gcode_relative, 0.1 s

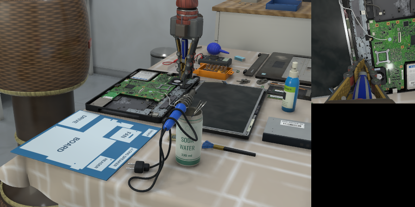R 537 -271 70, 0 0 -100, -87 50 0, 11. Base. Camera 416 -1443 457, 2 92 -39, 100 -2 1

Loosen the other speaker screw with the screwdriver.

G91 G1 X0.0 Y0.0 Z0.0 A0.0 B0.0 C0.0 S1.4
